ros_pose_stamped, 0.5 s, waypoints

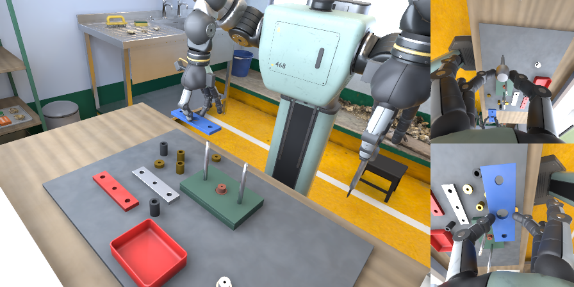R 437 -153 165, 0 0 -100, -99 11 0, 30, tips 0 -22 145, 23 82 144, 0 26 147, -23 78 145. L 514 289 295, 0 -1 -100, 99 -10 0, 20, tips 0 20 144, 23 -78 145, 0 -18 146, -23 -78 145. Base. Camera 997 300 532, -70 -47 -54, -60 80 8
right_pose: {position: {x: 0.4372, y: -0.1533, z: 0.1649}, orientation: {x: -0.668, y: 0.744, z: 0.001, w: 0.001}}
right_gripper: {position: 0.0299}
right_thumb: {thumb_x: 0.0000, thumb_y: -0.0217, thumb_z: 0.1450}
right_index: {index_x: 0.0230, index_y: 0.0817, index_z: 0.1440}
right_middle: {middle_x: 0.0000, middle_y: 0.0259, middle_z: 0.1471}
right_ring: {ring_x: -0.0230, ring_y: 0.0776, ring_z: 0.1454}
left_pose: {position: {x: 0.5145, y: 0.2892, z: 0.2954}, orientation: {x: 0.742, y: 0.671, z: -0.002, w: 0.005}}
left_gripper: {position: 0.0202}
left_thumb: {thumb_x: 0.0000, thumb_y: 0.0203, thumb_z: 0.1444}
left_index: {index_x: 0.0230, index_y: -0.0779, index_z: 0.1448}
left_middle: {middle_x: 0.0000, middle_y: -0.0176, middle_z: 0.1464}
left_ring: {ring_x: -0.0230, ring_y: -0.0780, ring_z: 0.1447}
base: {forward: 0.0000, left: 0.0000, turn_left: 0.000}

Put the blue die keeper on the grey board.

right_pose: {position: {x: 0.4043, y: -0.2150, z: 0.0891}, orientation: {x: -0.668, y: 0.744, z: 0.001, w: -0.001}}
right_gripper: {position: 0.0154}
right_thumb: {thumb_x: 0.0000, thumb_y: 0.0101, thumb_z: 0.1281}
right_index: {index_x: 0.0230, index_y: 0.0813, index_z: 0.1442}
right_middle: {middle_x: 0.0000, middle_y: -0.0231, middle_z: 0.1180}
right_ring: {ring_x: -0.0230, ring_y: 0.0775, ring_z: 0.1455}
left_pose: {position: {x: 0.5140, y: 0.2889, z: 0.2960}, orientation: {x: 0.742, y: 0.671, z: -0.001, w: 0.005}}
left_gripper: {position: 0.0053}
left_thumb: {thumb_x: 0.0000, thumb_y: 0.0076, thumb_z: 0.1396}
left_index: {index_x: 0.0230, index_y: -0.0788, index_z: 0.1446}
left_middle: {middle_x: 0.0000, middle_y: 0.0012, middle_z: 0.1387}
left_ring: {ring_x: -0.0230, ring_y: -0.0788, ring_z: 0.1446}
base: {forward: 0.0000, left: -0.0001, turn_left: 0.000}
